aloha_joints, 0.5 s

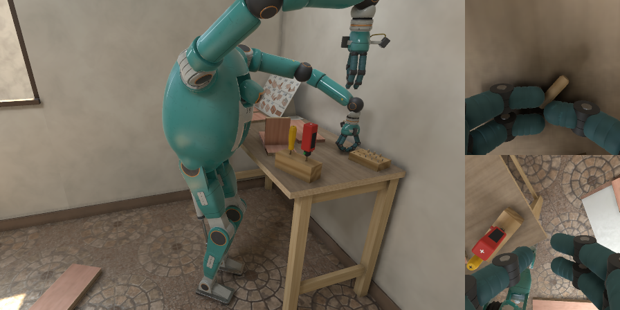R joints 130 53 -106 75 129 -88 119, 510 -155 1171, 0 4 -100, 21 -98 -4, 14, tips 0 -17 146, 12 15 147, -12 15 146. L joints 76 46 -88 54 -85 65 51, 568 305 763, 0 1 -100, 88 47 0, 0, tips 0 10 129, 12 -7 130, -12 -5 129. Torso joints 484. Base. Camera 457 -1122 1325, -30 86 -41, 94 33 1
[1.324, 0.799, -1.534, 0.942, -1.477, 1.132, 0.896, 0.00, 0.000, 0.010, 0.129, 0.012, -0.007, 0.130, -0.012, -0.005, 0.129, 2.271, 0.930, -1.854, 1.315, 2.247, -1.529, 2.080, 0.11, 0.000, -0.017, 0.146, 0.012, 0.015, 0.147, -0.012, 0.015, 0.146, 0.484, 0.000, 0.000, 0.000]

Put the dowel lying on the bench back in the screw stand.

[1.352, 0.838, -1.530, 0.997, -1.474, 1.160, 0.919, 0.00, 0.000, 0.009, 0.127, 0.012, -0.004, 0.129, -0.012, -0.005, 0.130, 2.271, 0.930, -1.854, 1.315, 2.247, -1.529, 2.079, 0.12, 0.000, -0.017, 0.146, 0.012, 0.015, 0.147, -0.012, 0.015, 0.146, 0.484, 0.000, 0.000, 0.000]
